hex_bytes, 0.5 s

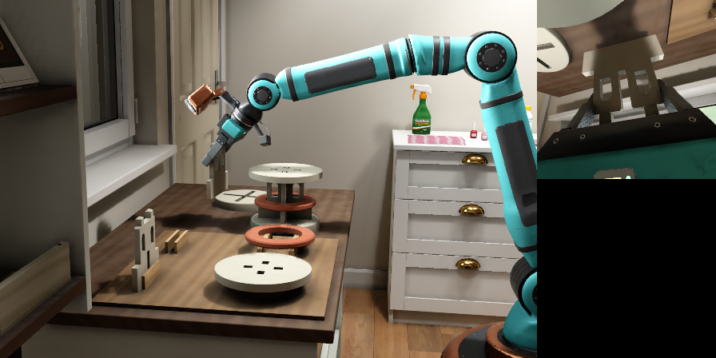R -141 338 1871, -59 79 16, -26 0 -97, 96. Camera 515, 0 21 98, 100 -1 0

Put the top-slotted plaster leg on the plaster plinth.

87C22C83F87880A87538A
